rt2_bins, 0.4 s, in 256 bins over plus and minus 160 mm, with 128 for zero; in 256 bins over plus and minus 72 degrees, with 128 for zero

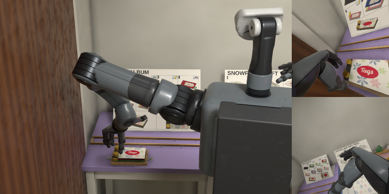R 490 -92 1213, 12 86 -50, 99 -15 -1, 96, tips 17 -13 122, 29 106 123, 6 107 125, -18 107 121. L 384 534 876, 0 0 -100, -59 -81 0, 52, tips 17 -13 124, 27 -81 124, 6 -81 125, -13 -40 66. Base. Camera -1015 39 1787, 88 23 -42, 25 -97 -1

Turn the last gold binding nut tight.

0 128 128 128 128 128 128 0 128 128 128 128 128 128 128 128 128 128 128 128 88 121 174 128 128 130 96 128 128 128 128 128 128 128 128 128 128 128 128 128 128 128
